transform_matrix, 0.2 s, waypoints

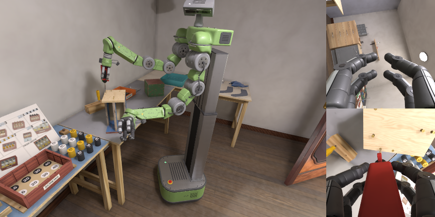R 675 -110 1217, 24 1 -97, -16 99 -3, 34, tips 17 -26 145, 18 25 145, -18 26 146, -18 -23 145. L 501 562 1173, 8 97 21, 17 -22 96, 11, tips 18 14 147, 18 -14 146, -18 -14 147, -18 14 146. Base. Camera 459 1170 1620, -17 -87 -47, -98 16 5
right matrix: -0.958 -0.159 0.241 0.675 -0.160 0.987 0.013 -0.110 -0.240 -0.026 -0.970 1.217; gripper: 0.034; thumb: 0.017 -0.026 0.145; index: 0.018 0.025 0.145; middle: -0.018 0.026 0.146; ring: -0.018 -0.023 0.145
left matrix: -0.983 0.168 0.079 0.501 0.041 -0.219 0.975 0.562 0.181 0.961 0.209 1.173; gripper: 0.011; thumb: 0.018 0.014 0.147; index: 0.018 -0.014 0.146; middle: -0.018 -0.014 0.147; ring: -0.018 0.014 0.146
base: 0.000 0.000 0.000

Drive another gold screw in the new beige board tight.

right matrix: -0.966 -0.145 0.213 0.678 -0.146 0.989 0.014 -0.111 -0.213 -0.018 -0.977 1.220; gripper: 0.020; thumb: 0.018 0.014 0.124; index: 0.018 -0.027 0.111; middle: -0.018 -0.028 0.111; ring: -0.018 0.027 0.111
left matrix: -0.982 0.170 0.082 0.506 0.043 -0.222 0.974 0.562 0.184 0.960 0.211 1.171; gripper: 0.013; thumb: 0.018 0.014 0.146; middle: -0.018 -0.014 0.146; ring: -0.018 0.014 0.147
